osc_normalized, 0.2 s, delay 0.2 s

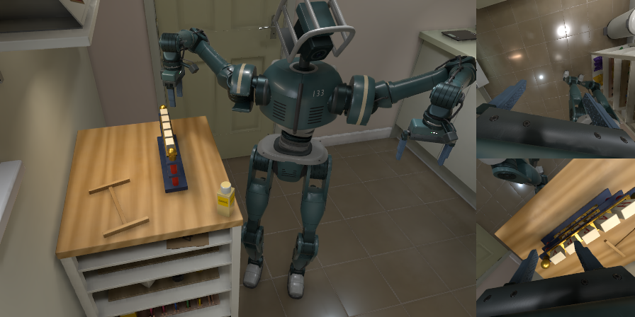R 147 -447 1224, 0 0 -100, 100 2 0, 70. L 309 382 1209, 0 0 -100, 0 -100 0, 110. Base. Camera 1250 3 1845, -78 -15 -61, -20 98 2

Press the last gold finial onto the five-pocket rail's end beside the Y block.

done
